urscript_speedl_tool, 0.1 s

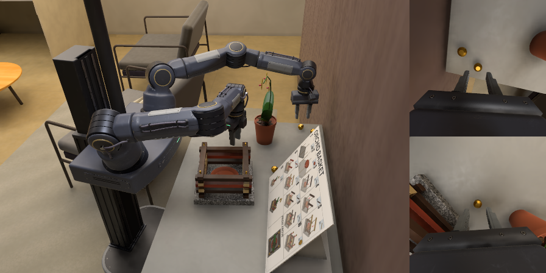R 77 862 1142, 0 100 0, 53 0 85, 39. L 393 863 1298, 0 100 -1, -100 0 3, 39. Base. Camera 937, -4 59 81, 100 6 0

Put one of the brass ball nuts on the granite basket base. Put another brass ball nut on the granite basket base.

speedl(in_tool([-0.001, 0.003, 0.065, 0.00, 0.00, 0.00]), a=5) # right
rq_move(165) # right
speedl(in_tool([0.006, 0.006, 0.067, 0.00, 0.00, 0.00]), a=5) # left
rq_move(165) # left
set_base([0.000, 0.000, 0.00])
